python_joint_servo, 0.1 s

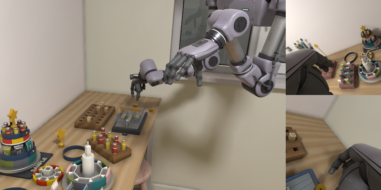R joints -5 -2 85 -42 -81 97, 367 -373 115, 2 -5 -100, 1 -100 5, 21, tips 15 21 124, 23 71 125, 5 43 73, -11 40 65, -27 38 59. L joints 3 -4 138 -3 -94 -3, 439 260 394, 17 0 -99, -99 0 -17, 96, tips 15 12 123, 26 -105 124, 5 -106 125, -16 -106 122, -40 -102 103. Torso joints 749. Base. Camera 835 960 620, -34 -88 -33, -94 34 5
right.servo_j([-0.084, -0.029, 1.482, -0.737, -1.419, 1.686])
right.gripper.move(0.021)
right.move_thumb(0.015, 0.021, 0.124)
right.move_index(0.023, 0.071, 0.125)
right.move_middle(0.005, 0.043, 0.073)
right.move_ring(-0.011, 0.040, 0.065)
right.move_little(-0.027, 0.038, 0.059)
left.servo_j([0.052, -0.078, 2.409, -0.058, -1.643, -0.057])
left.gripper.move(0.096)
left.move_thumb(0.015, 0.012, 0.123)
left.move_index(0.026, -0.105, 0.124)
left.move_middle(0.005, -0.106, 0.125)
left.move_ring(-0.016, -0.106, 0.122)
left.move_little(-0.040, -0.102, 0.103)
torso.move(0.749)
base.move(0.000, 0.000, 0.000)

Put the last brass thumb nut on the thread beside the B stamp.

right.servo_j([-0.082, -0.032, 1.480, -0.739, -1.418, 1.687])
right.move_thumb(0.014, 0.022, 0.124)
right.move_index(0.022, 0.071, 0.125)
right.move_middle(0.005, 0.044, 0.074)
left.servo_j([0.053, -0.073, 2.409, -0.055, -1.644, -0.054])
base.move(0.001, 0.001, 0.005)
